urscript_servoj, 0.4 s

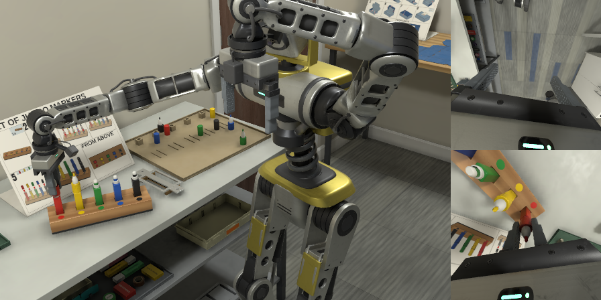R joints 73 36 -60 42 -114 92 -134, 582 -393 128, 1 0 -100, 69 72 1, 24. L joints -23 142 51 81 136 -108 33, 389 259 516, 0 0 -100, 0 100 0, 110. Torso joints 467. Base. Camera 971 969 935, -52 -71 -47, -79 61 -4
servoj([1.2680, 0.6298, -1.0523, 0.7310, -1.9814, 1.5983, -2.3438]) # right
rq_move(199) # right
servoj([-0.3927, 2.4803, 0.8930, 1.4152, 2.3819, -1.8882, 0.5703]) # left
rq_move(0) # left
set_torso([0.467])
set_base([0.000, 0.000, 0.0000])

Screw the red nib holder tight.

servoj([1.2303, 0.6120, -0.9410, 0.7367, -2.0737, 1.6309, -1.4551]) # right
rq_move(213) # right
servoj([-0.3920, 2.4787, 0.8927, 1.4181, 2.3815, -1.8870, 0.5712]) # left
set_base([0.000, 0.000, -0.0003])
